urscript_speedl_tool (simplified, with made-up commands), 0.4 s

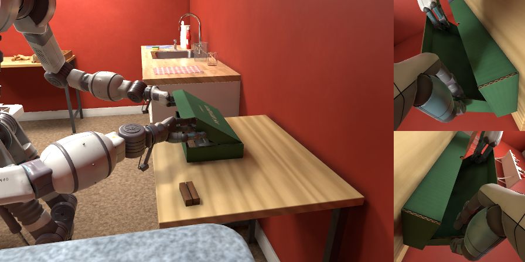R 10 393 944, 99 10 9, -8 -12 99, 20, tips 22 36 153, 29 76 154, 6 76 154. L -45 389 1309, 97 9 22, -23 14 96, 0, tips 21 -49 153, 28 -66 154, 6 -67 153. Base. Camera 502, 0 38 92, 100 1 0

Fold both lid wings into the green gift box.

right: speedl(in_tool([0.013, -0.011, -0.118, -0.02, 0.02, -0.13]), a=5)
right: rq_move(191)
right: set_thumb([0.000, -0.016, 0.002])
right: set_index([0.002, 0.019, 0.000])
right: set_middle([0.000, 0.019, 0.000])
left: speedl(in_tool([0.000, 0.000, 0.000, 0.00, 0.00, 0.00]), a=5)
left: rq_move(255)
left: set_thumb([0.000, 0.000, 0.000])
left: set_index([0.000, 0.000, 0.000])
left: set_middle([0.000, 0.000, 0.000])
set_base([0.000, 0.000, 0.000])
